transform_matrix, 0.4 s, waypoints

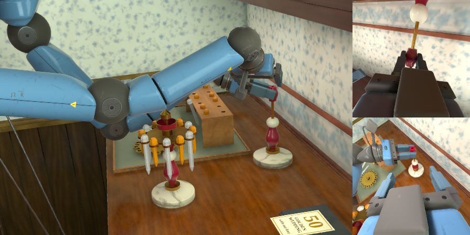R 699 256 311, 14 78 -61, 98 -18 0, 94. L 734 396 229, 94 -7 -32, 7 100 0, 30. Base. Camera 704 -837 637, -20 91 -36, 98 18 -8
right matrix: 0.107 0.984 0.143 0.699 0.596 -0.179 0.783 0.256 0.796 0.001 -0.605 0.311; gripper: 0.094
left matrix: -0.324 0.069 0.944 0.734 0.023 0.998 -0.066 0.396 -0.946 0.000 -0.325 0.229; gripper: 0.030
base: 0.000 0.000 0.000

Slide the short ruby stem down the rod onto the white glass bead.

left matrix: -0.324 0.070 0.943 0.734 0.023 0.998 -0.066 0.396 -0.946 0.000 -0.325 0.196; gripper: 0.016
